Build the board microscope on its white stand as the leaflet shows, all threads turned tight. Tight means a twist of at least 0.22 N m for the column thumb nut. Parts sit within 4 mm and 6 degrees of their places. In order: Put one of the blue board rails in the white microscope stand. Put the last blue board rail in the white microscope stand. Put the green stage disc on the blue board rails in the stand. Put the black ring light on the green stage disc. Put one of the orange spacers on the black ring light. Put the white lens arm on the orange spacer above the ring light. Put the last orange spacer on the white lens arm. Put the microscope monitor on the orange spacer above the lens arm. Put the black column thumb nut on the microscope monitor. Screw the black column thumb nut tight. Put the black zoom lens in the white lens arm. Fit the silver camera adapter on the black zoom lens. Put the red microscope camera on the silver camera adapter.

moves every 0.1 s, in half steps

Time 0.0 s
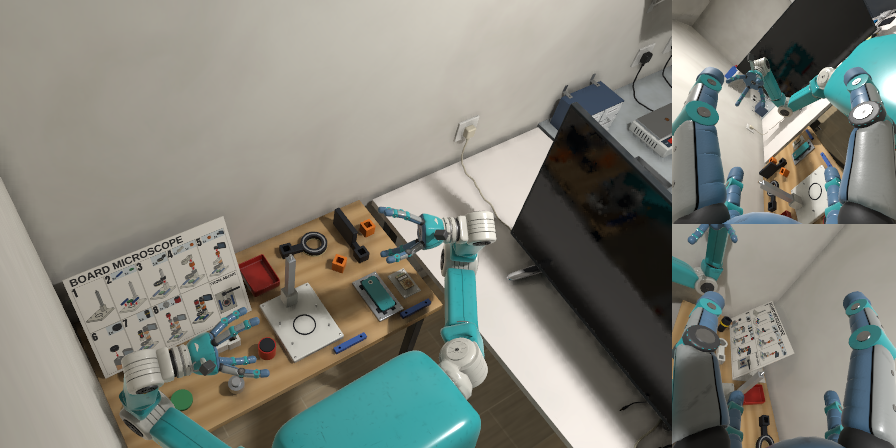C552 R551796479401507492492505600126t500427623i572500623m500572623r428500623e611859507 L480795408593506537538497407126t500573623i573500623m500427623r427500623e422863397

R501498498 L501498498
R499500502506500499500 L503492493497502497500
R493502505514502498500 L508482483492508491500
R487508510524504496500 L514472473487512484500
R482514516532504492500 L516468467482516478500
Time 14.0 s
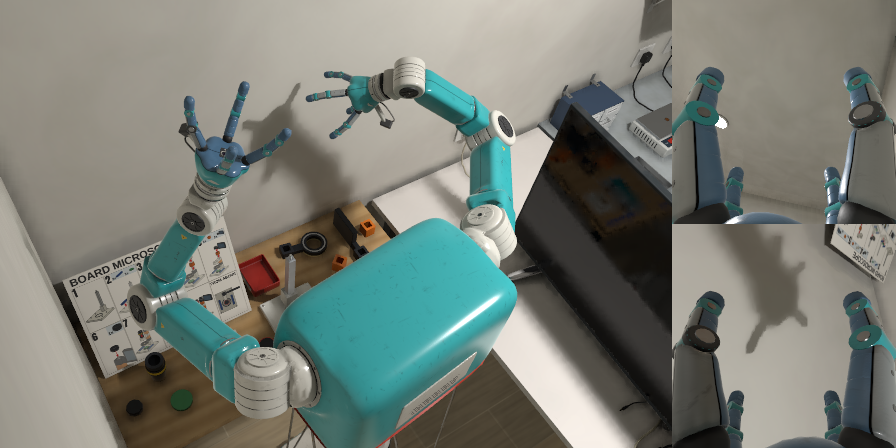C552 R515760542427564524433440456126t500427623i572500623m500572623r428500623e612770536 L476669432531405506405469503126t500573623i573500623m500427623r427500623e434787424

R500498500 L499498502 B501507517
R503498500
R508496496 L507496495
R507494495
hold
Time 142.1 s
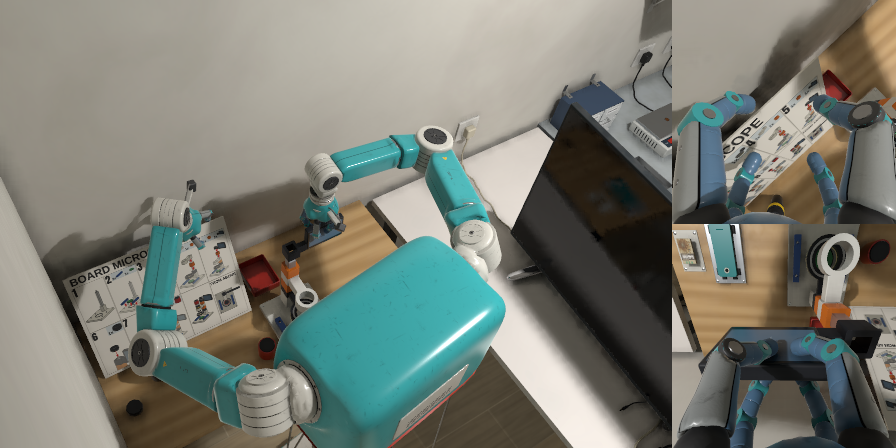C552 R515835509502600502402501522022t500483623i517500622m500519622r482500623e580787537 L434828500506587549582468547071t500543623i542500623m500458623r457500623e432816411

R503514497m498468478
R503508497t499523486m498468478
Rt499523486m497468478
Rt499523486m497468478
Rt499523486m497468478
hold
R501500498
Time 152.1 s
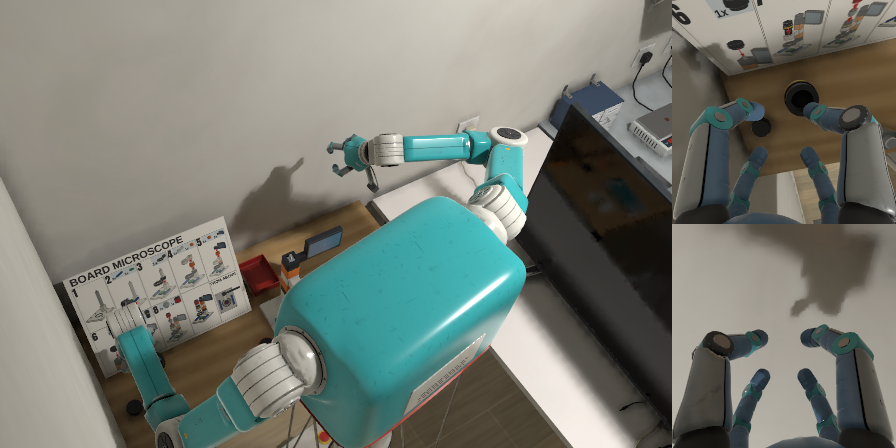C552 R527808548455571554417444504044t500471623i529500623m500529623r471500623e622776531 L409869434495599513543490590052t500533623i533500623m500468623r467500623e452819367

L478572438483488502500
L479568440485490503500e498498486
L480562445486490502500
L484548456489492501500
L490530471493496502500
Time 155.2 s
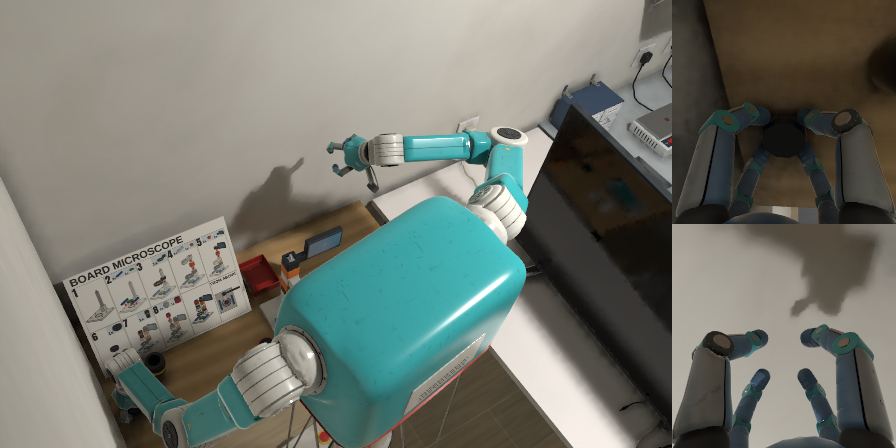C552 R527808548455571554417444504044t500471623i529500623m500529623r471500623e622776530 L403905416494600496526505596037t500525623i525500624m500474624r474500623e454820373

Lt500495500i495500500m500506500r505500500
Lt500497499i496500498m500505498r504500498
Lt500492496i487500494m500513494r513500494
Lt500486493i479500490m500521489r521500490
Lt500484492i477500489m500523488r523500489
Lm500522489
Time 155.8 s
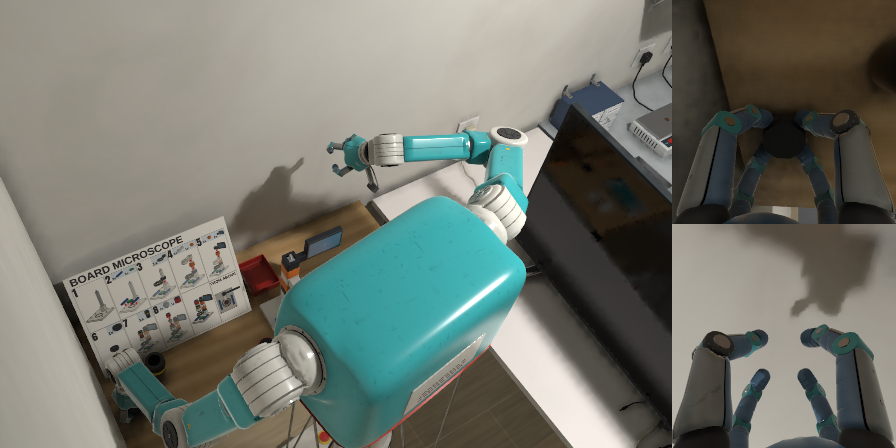C552 R527808548455571554417444504044t500471623i529500623m500529623r471500623e622776530 L403905416494600496526505596033t500523622i523500622m500477622r476500623e454820373

Li479500490
Lt500485493
hold
L502494501
L503478500
L507458501500502500500
L525444504500514497500
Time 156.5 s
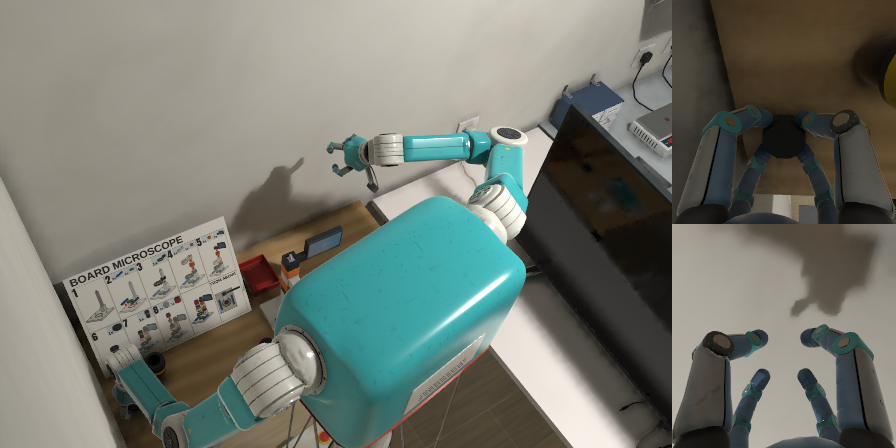C552 R527808548455571554417444504044t500471623i529500623m500529623r471500623e622776531 L405900417494600496528505596033t500523622i523500622m500477622r476500623e454820370

L544436512498526496500
L556434517497534495500e505502465
L557436518497536495500
L553440520499536494500
L552446521499536494500
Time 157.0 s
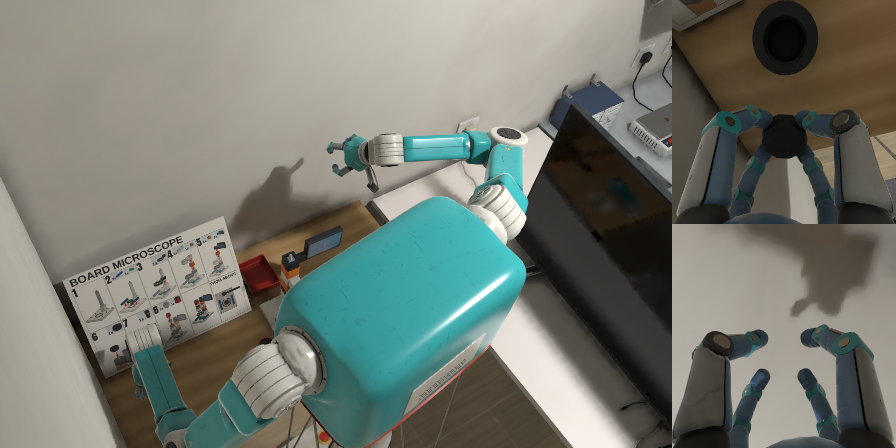C552 R527808548455571554417444504044t500471623i529500623m500529623r471500623e622776531 L418885421497600496555505584033t500523622i523500622m500477622r476500623e456821361

L551448523499536494500
L548450523501536496500
L545452524500536497500
L544454525500536497500
L543458527503536497500
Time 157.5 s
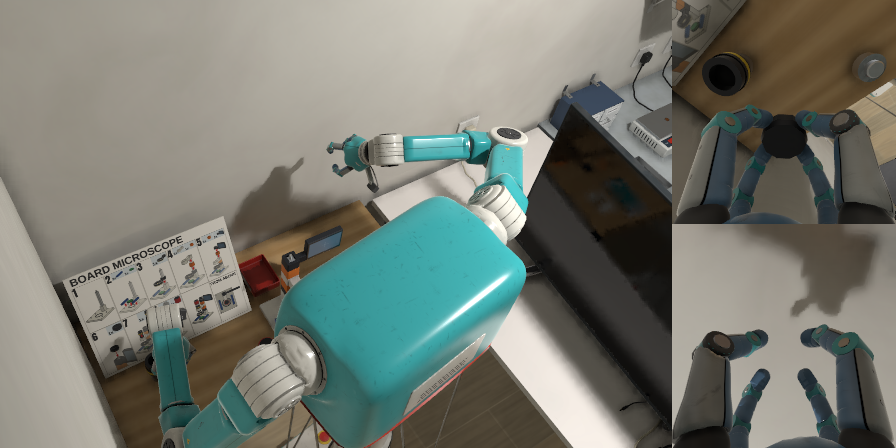C552 R527808548455571554417444504044t500471623i529500623m500529623r471500623e622776531 L431872428499600496580503560033t500523622i523500622m500477622r476500623e455820361

L543460527503536497500
L541462528503536497500
L540464530503536497500
L539466529504536498500e484492520
L539468529504536498500
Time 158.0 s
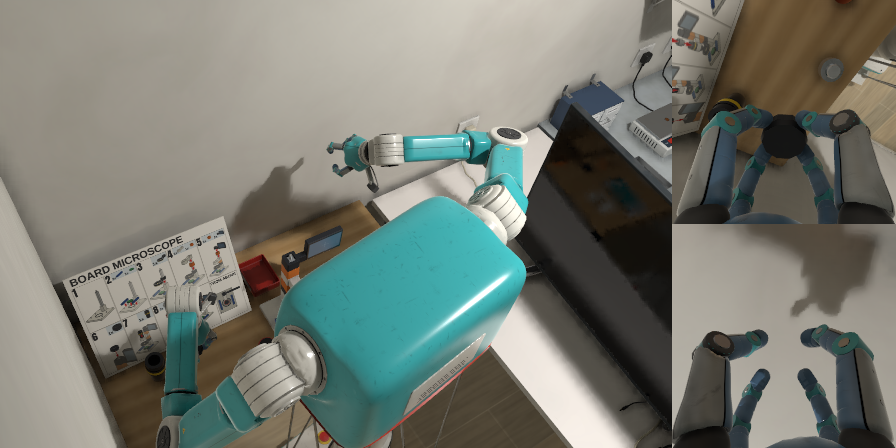C552 R527808548455571554417444504044t500471623i529500623m500529623r471500623e622776531 L442862437501600499597500526033t500523622i523500622m500477622r476500623e452819366

L537470530503536500500
L538472533503536500500
L536474534503536500500
L535474533504536498500
L535474533504536498500
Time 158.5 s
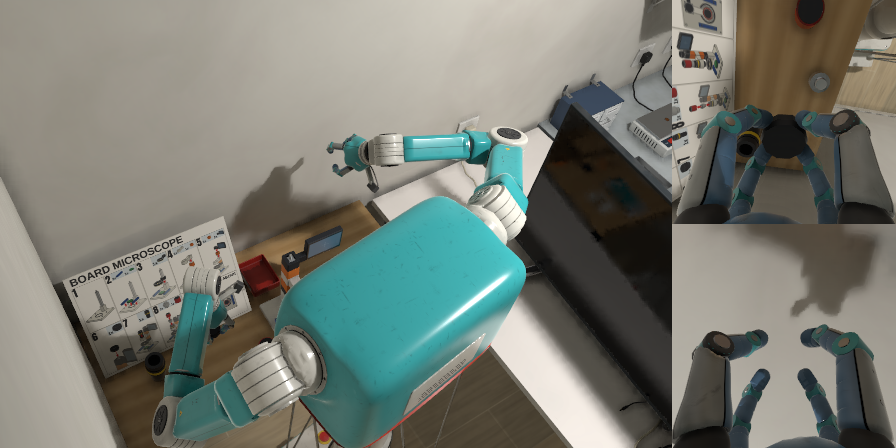C552 R527808548455571554417444504044t500471623i529500623m500529623r471500623e622776531 L452855446502600502600498492033t500523622i523500622m500477622r476500623e449817374

L536476534504536501500
L535478536504536501500
L535478539504536501500
L535480539503536503500
L535482539503536503500
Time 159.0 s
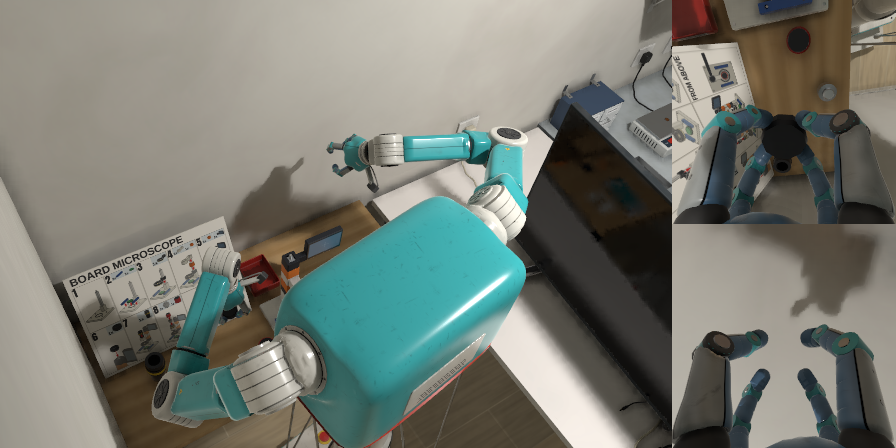C552 R527808548455571554417444504044t500471623i529500623m500529623r471500623e622776531 L462850457501600504591501458033t500523622i523500622m500477622r476500623e448815385

L534482540503536500500
L536482542503536500500
L537484543503536503500
L539484544503536503500
L539484544503536503500i479501490m499522490r522501489
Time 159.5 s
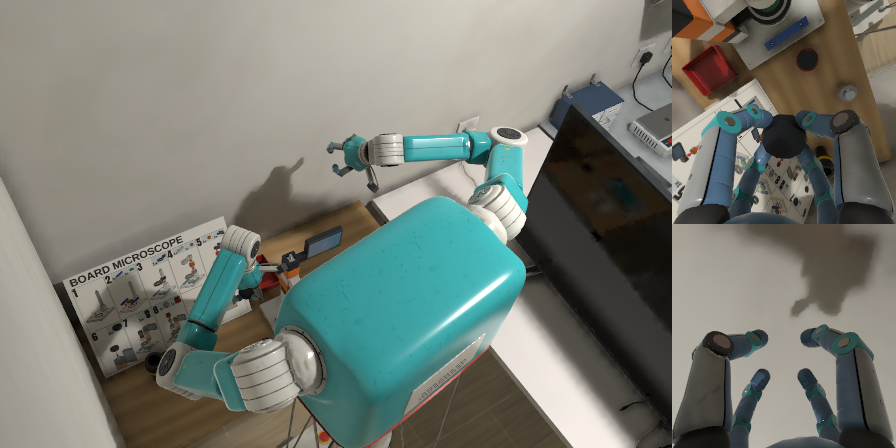C552 R527808548455571554417444504044t500471623i529500623m500529623r471500623e622776531 L471846470502600506571503430033t500523622i523500622m500477622r476500623e449810398

L539484547503536503500
L541486548502536501500
L541486548502536501500
L542486550502536501500
L544486551502536501500i479501490m499522490r522501489
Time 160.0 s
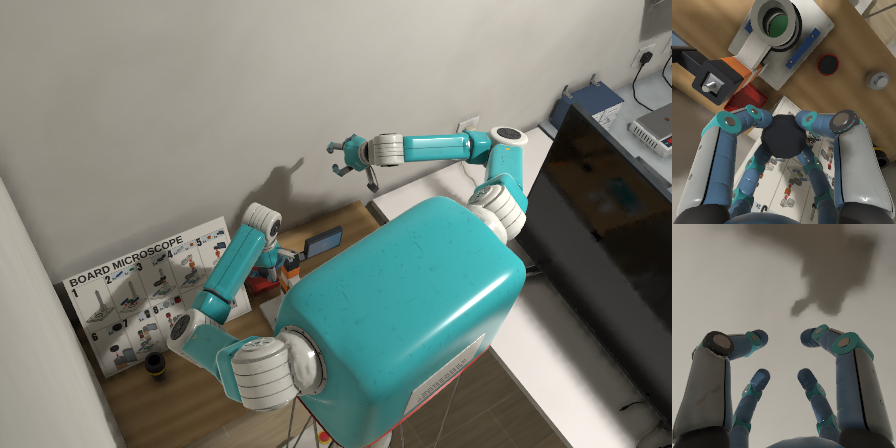C552 R527808548455571554417444504044t500471623i529500623m500529623r471500623e622776531 L482843484503600506543504410033t500523622i523500622m500477623r476500622e453804413

L545486552502536501500i479501490m499522490r522501489
L544486551502534501500i479501490m499522490r522501489
L528490533502522501500i479501490m499522490r522501489
Li479501490m499522490r522501489
Li479501490m499522490r522501489
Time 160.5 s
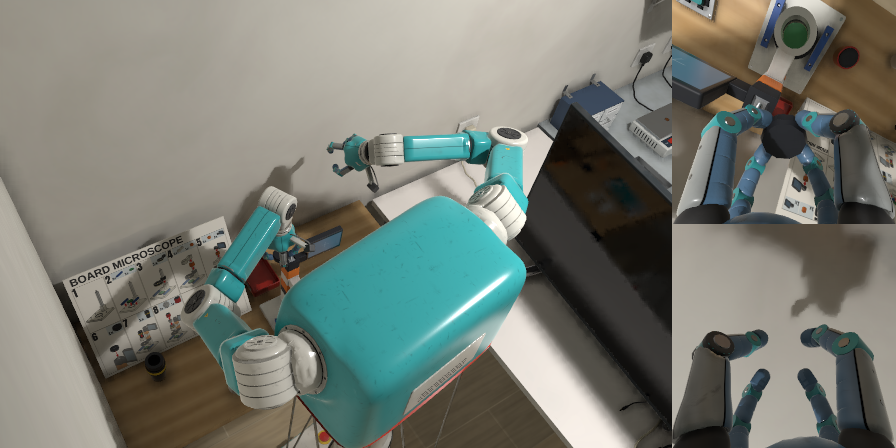C552 R527808548455571554417444504044t500471623i529500623m500529623r471500623e622776531 L489841493503600506524505403033t500523622i523500622m500477623r476500622e459798424

Li479501490m499522490r522501489
Li479501490m499522490r522501489
Li479501490m499522490r522501489
L511496512500506500500i479501490m499522490r522501489
L529492531499520502500i479501490m498522490r522501489
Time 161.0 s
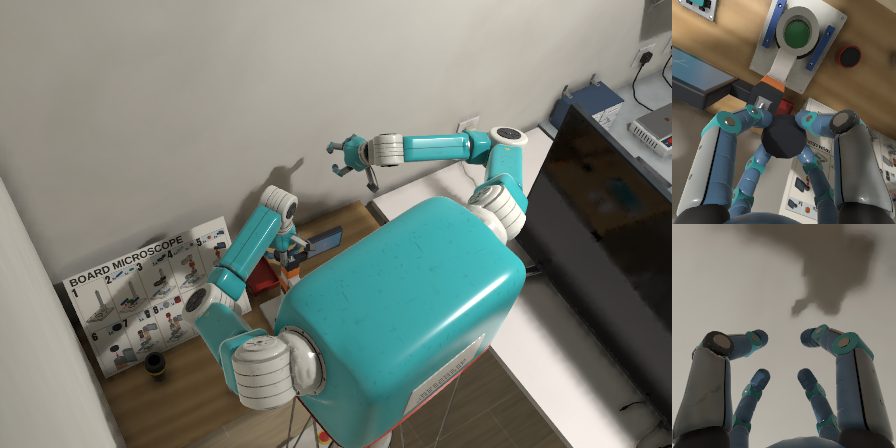C552 R526808548455571554417444504044t500471623i529500623m500529623r471500623e622776531 L491841494504600506521505402033t500523622i523500622m500477623r476500622e459797425

L537496537499526502500i479501490m498522490r522501489
L526512526500518500500i479501490m498522490r522501489
L511518512i479501490m498522490r522501489
Lt500484493i479501490m498522490r522501489
Li479501491m498522490r522501490
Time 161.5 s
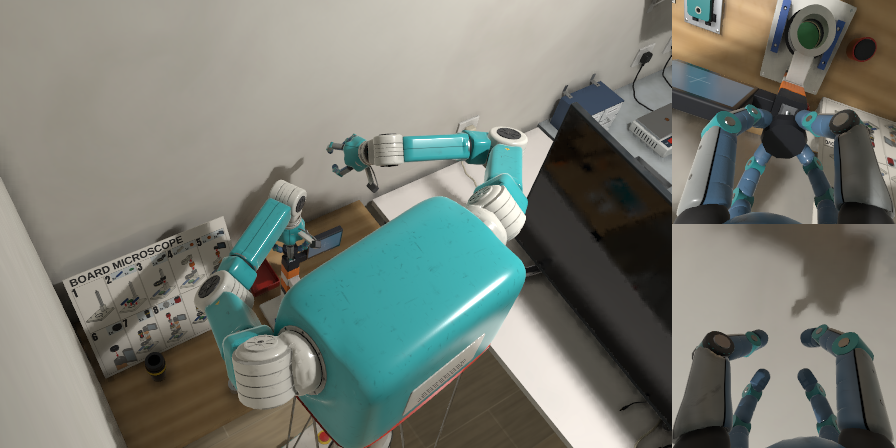C552 R526808548455571554417444504044t500471623i529500623m500529623r471500623e622776531 L495843500504600505510504401033t500523622i523500622m500477623r476500622e465794430

Li479501491m498522490r522501490
Li479501490m498522489r522501489
L500500497
L501504496
L503506497499500502500
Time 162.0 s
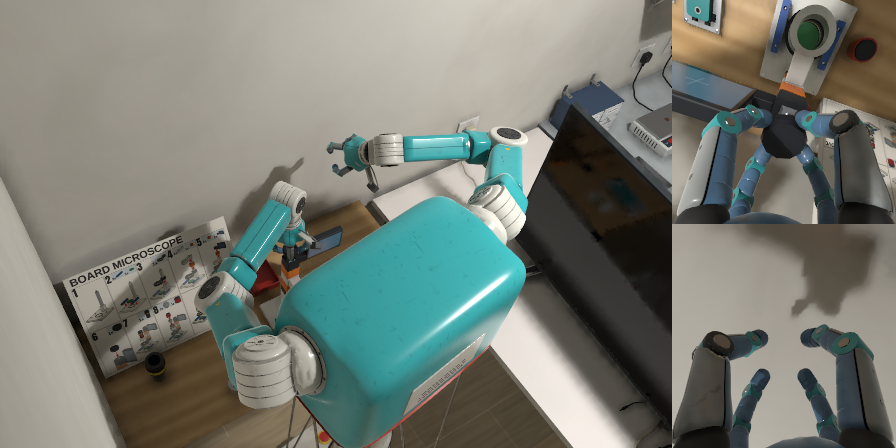C552 R527808548455571554417444504044t500471623i529500623m500529623r471500623e622776531 L495844499504600505510504401033t500523623i523500623m500477623r476500622e465794430

L503508497
L501508498
L501508498
L501508498
L501512498
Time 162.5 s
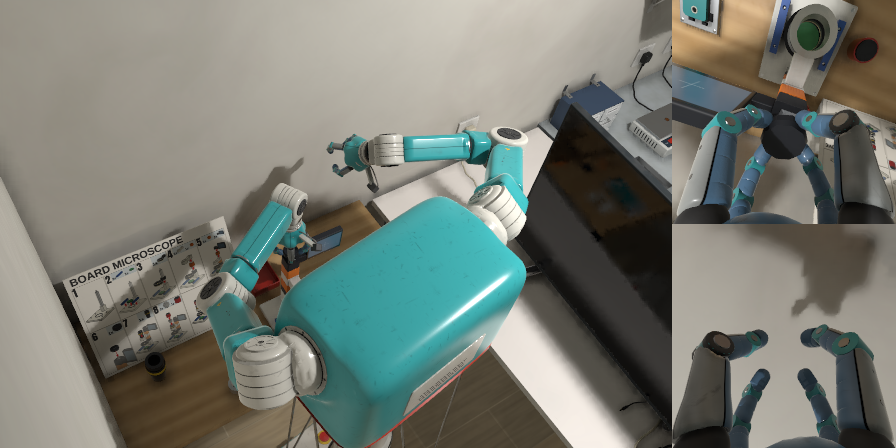C552 R527808547455571554417444504044t500471623i529500623m500529623r471500623e622776531 L495846499503600505510504401033t500523622i523500622m500477622r476500622e466795430

L500498500
hold
hold
L501498498
hold
hold
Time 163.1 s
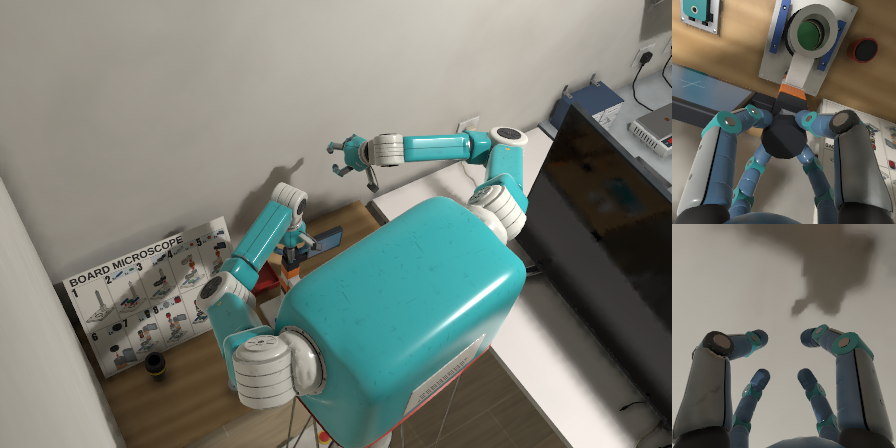C552 R527808548455571554417444504044t500471623i529500623m500529623r471500623e622776531 L495846499504600504510504401033t500523623i523500622m500477622r476500622e466795430

L501500498
L501502498
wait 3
L501498498
L500498497
L500498497
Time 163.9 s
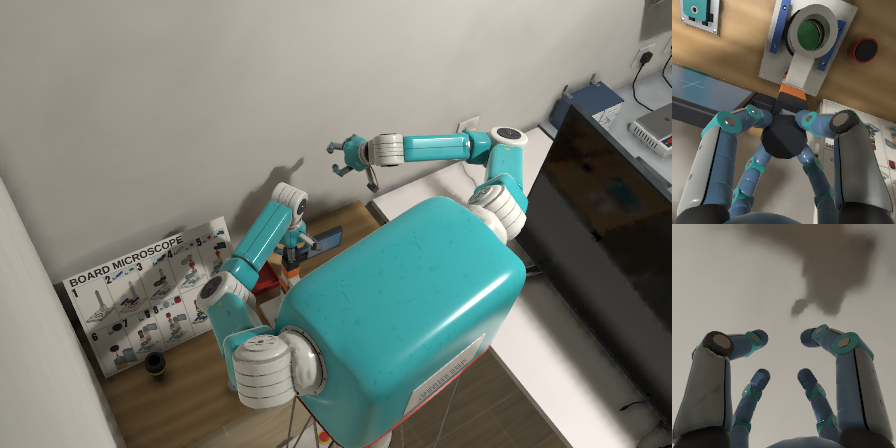C552 R527808548455571554417444504044t500471623i529500623m500529623r471500623e622776531 L495846499504600504510504401033t500523623i523500622m500477622r476500622e466795430

L498496499
L499496502
L502500501
L503502500
L501502498
L503502500
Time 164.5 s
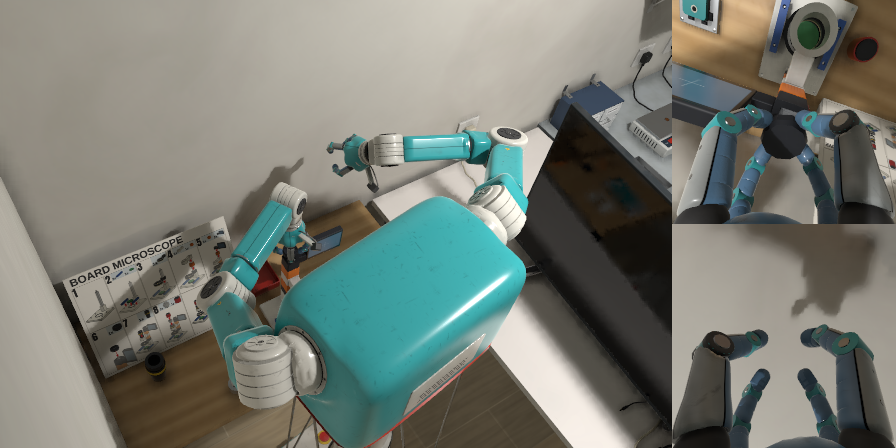C552 R527808548455571554417444504044t500471623i529500623m500529623r471500623e622776531 L495846500503600504510504401033t500523623i523500622m500477622r476500622e466794430

L504502498
L506498499
hold
L505498497
L504496495
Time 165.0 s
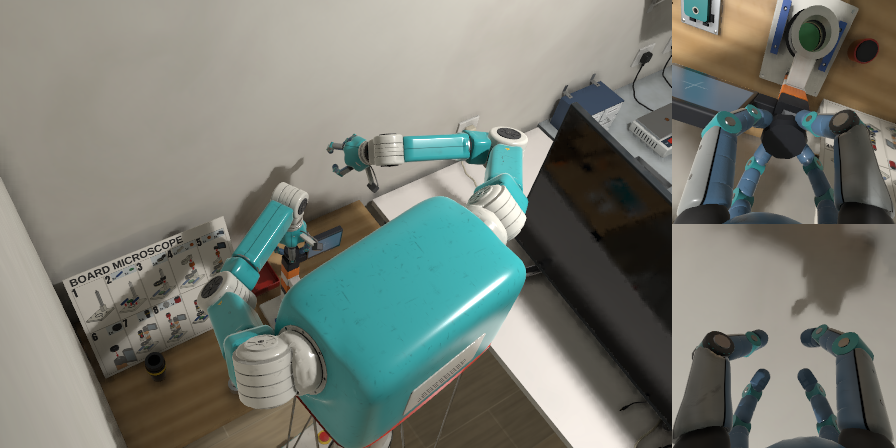C552 R527808548455571554417444504044t500471623i529500623m500529623r471500623e622776531 L496846499504600504510504401033t500523623i523500622m500477622r476500622e467794430

L501498496
L500500497
L500502500
L500504500
L498502499
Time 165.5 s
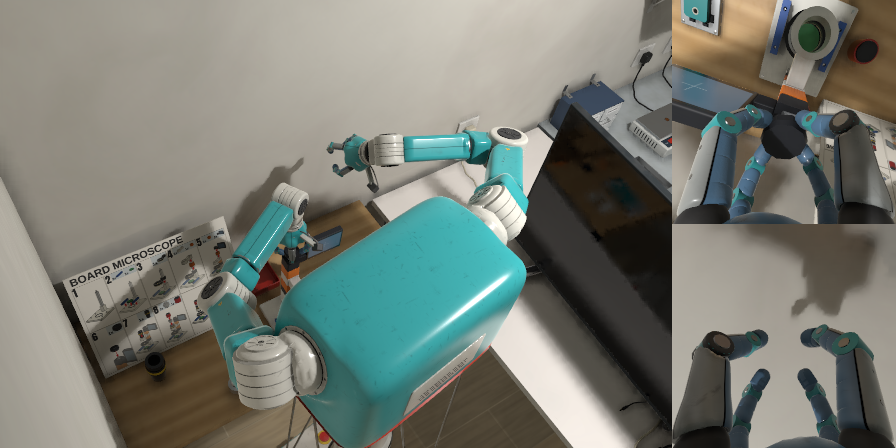C552 R527808548455571554417444504044t500471623i529500623m500529623r471500623e622776531 L496846499504600504510504401033t500523623i523500622m500477622r476500622e467795430

hold
L497500497
L495498496
hold
L496496499
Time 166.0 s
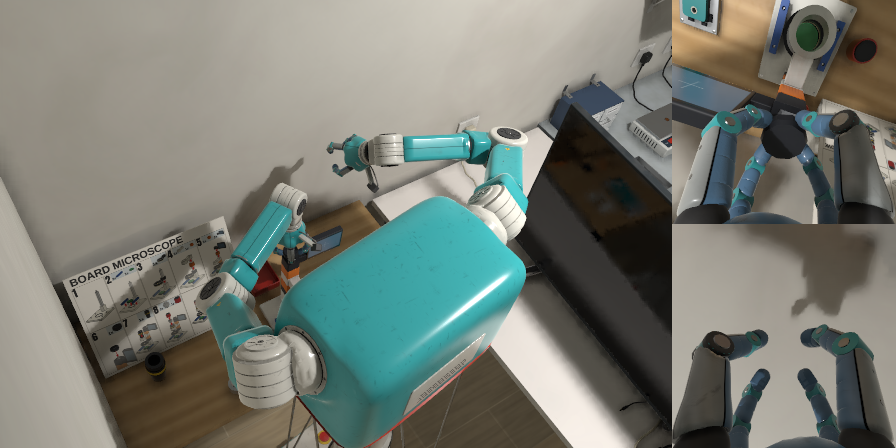C552 R527808548455571554417444504044t500471623i529500623m500529623r471500623e622776531 L495846499504600504510504401033t500523623i523500622m500477622r476500622e466795430

L498498499
L501500498
L504502498
hold
L506502499
L506500499
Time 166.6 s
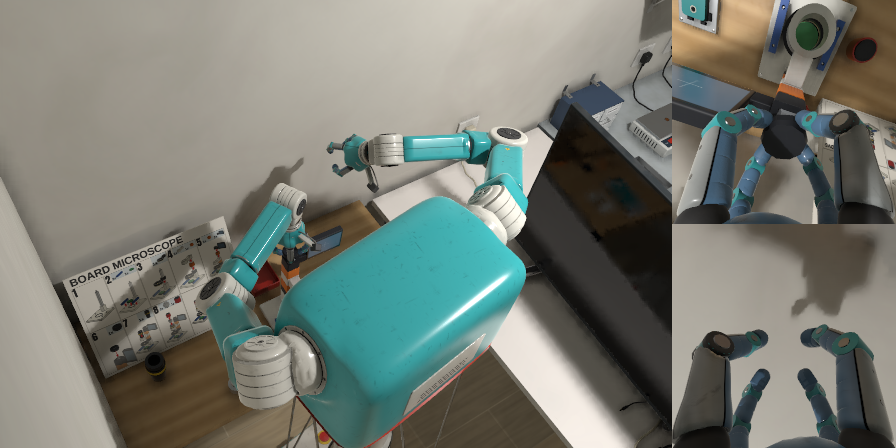C552 R527808548455571554417444504044t500471623i529500623m500529623r471500623e622776531 L495846499503600504510504401033t500523623i523500622m500477622r476500622e466795430

L503498500
L500498500
L502496501
L500496503
L497498503
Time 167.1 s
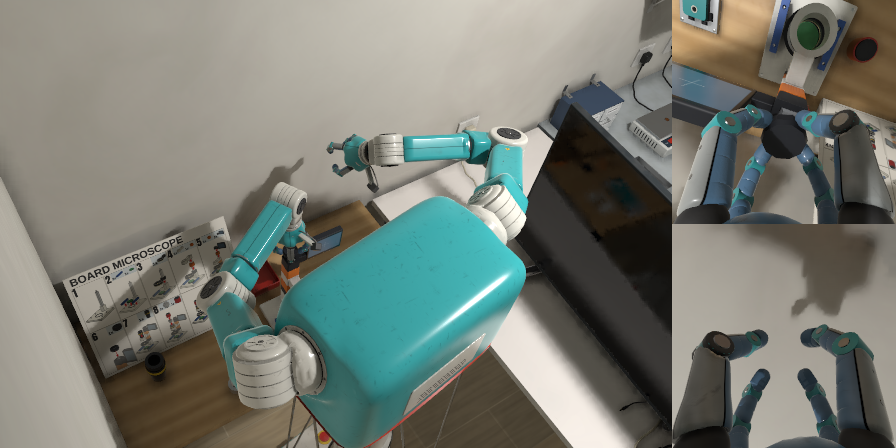C552 R527808548455571554417444504044t500471623i529500623m500529623r471500623e622776531 L495846500504600504510504401033t500523623i523500622m500477622r476500622e466794430

L499500502
L500502500
L501502498
hold
L501500498
L501498498
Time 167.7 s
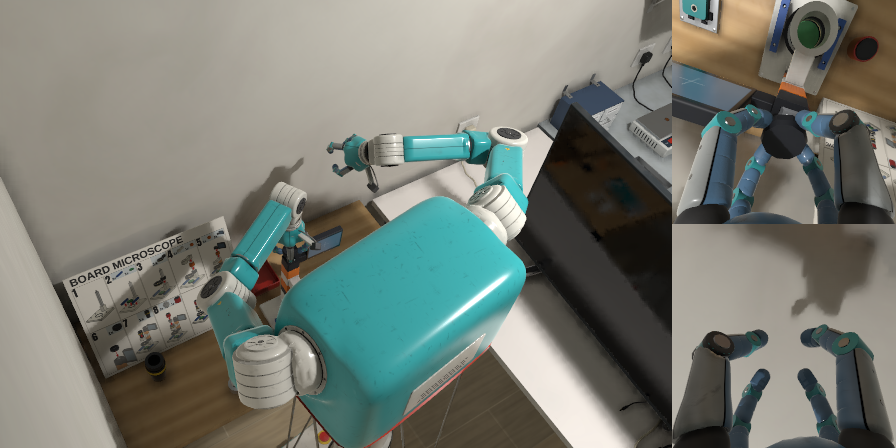C552 R527808548455571554417444504044t500471623i529500623m500529623r471500623e622776531 L495846500504600504510504401033t500523623i523500622m500477622r476500622e466794430

L504498498
L504498501
L506496499
L506498499
L503500500
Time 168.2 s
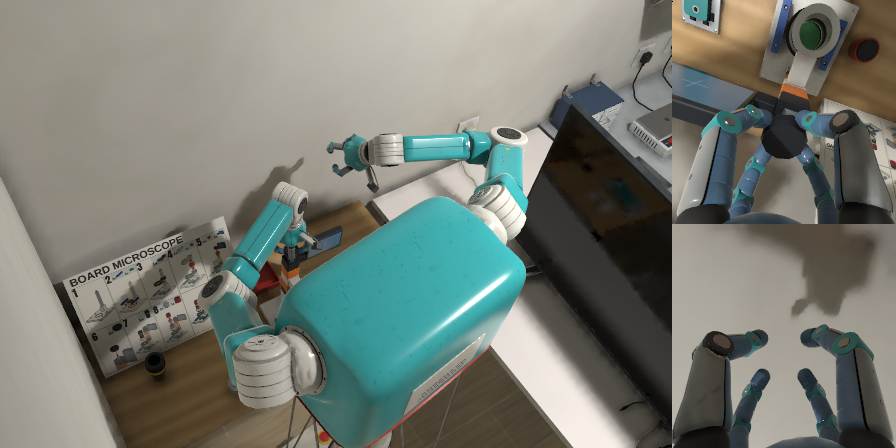C552 R527808548455571554417444504044t500471623i529500623m500529623r471500623e622776531 L496846500503600504510504401033t500523623i523500622m500477622r476500622e467794431

L500502500
hold
L500502497
L500502500
hold
hold
